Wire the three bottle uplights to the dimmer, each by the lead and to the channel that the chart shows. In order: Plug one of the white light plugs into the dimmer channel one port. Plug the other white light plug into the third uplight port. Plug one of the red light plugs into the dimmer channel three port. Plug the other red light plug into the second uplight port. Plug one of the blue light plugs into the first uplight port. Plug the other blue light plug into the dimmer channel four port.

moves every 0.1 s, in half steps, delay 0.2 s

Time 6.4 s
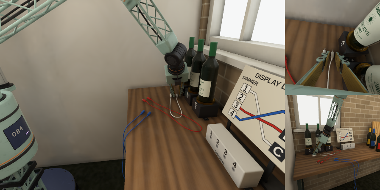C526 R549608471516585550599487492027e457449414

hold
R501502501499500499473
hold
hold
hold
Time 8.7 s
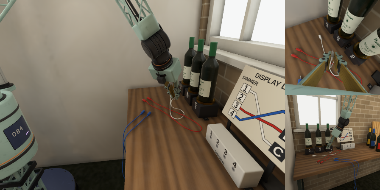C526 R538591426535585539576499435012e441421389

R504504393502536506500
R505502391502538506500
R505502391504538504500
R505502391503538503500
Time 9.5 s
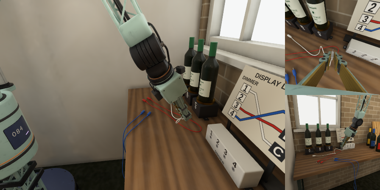C526 R540592378546585524530510405012e439421367

R526528445500524500500
R526528463500518500500
R522520480499512499500
R515514492
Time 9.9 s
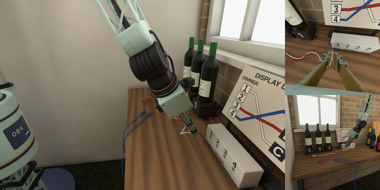C526 R544598363549585517511514402012e442426361

R510506499
hold
hold
hold
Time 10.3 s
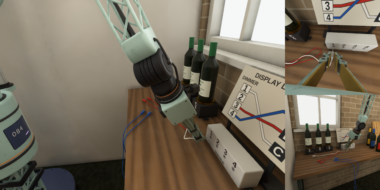C526 R547601361550585515507513401012e444428361

hold
hold
hold
R506500500
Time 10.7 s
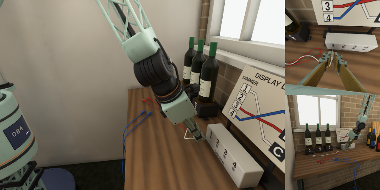C526 R547600361550585515507513401012e444428361

R514498501
R517500501
R517500501
R517498501
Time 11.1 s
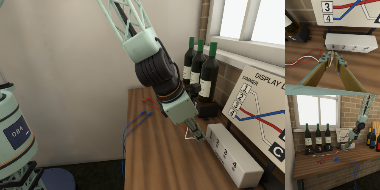C526 R549600362550585515507513401012e445429361

R517498501
R517498501
R518498503
R518496503
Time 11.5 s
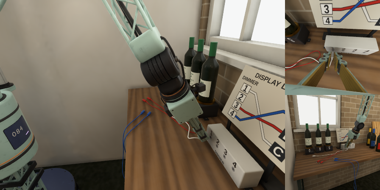C526 R552600362550586515507513401012e445430362

R520496501
hold
hold
hold
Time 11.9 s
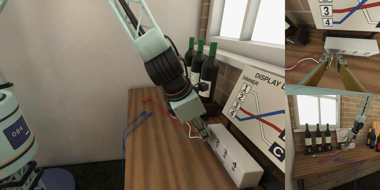C526 R554600362549586515507513401012e446431362

R506500500
R500500500500500497515
hold
hold
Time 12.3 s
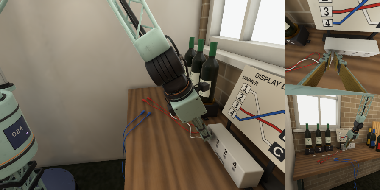C526 R554600362550585515507513401012e446431362

R500502500
hold
hold
hold
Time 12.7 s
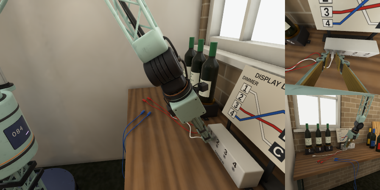C526 R554600362550585515508513401028e446431362

R489484499
R476466503500498500500
R464450513499490501500
R461450532499478501500
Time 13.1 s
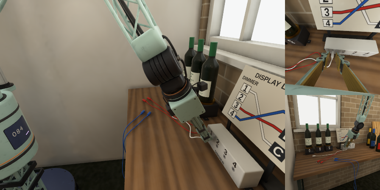C526 R552597362551585515508513401028e443427362

R464458559499470501500
R471468585499464501500
R483486601497460503500
R488496604497460503500
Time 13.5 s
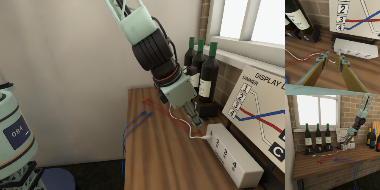C526 R544587374547585523528511404028e437419366

R494502604499460501500
R495504603499460499500
R495504603499460499500
R497504605500462500500
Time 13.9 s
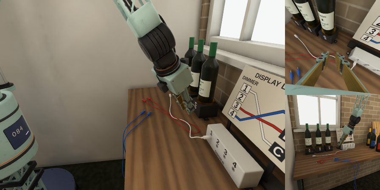C526 R542587396539586533554507416028e439419375

R497502605501462499500
R495504603500462497500
R495504603500460497500
R497504605501460499500
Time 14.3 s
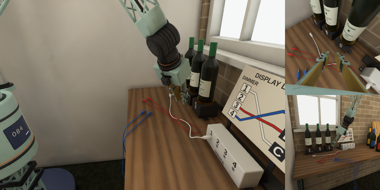C526 R541587419530586541575505434028e442422385

R497504602501462499500
R497504602502462496500
R497510602502462496500
R497516599502464496500
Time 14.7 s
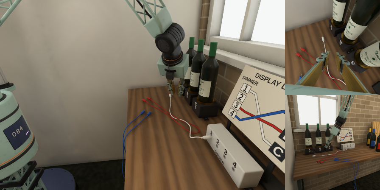C526 R540588441518587546591503459028e446428396

R495522588503468497500
R494528572503472497500
R495532552503476497500
R496530538503482497500
